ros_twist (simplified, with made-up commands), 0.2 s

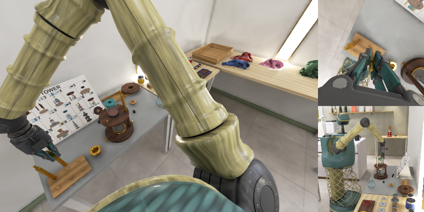R 593 143 162, 1 0 -100, 37 -93 0, 11. Camera 113 -52 669, 56 -47 -68, -64 -77 0

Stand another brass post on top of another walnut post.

twist: {linear: {x: 0.062, y: -0.158, z: 0.132}, angular: {x: 0.00, y: 0.00, z: 0.00}}
gripper: {position: 0.000}
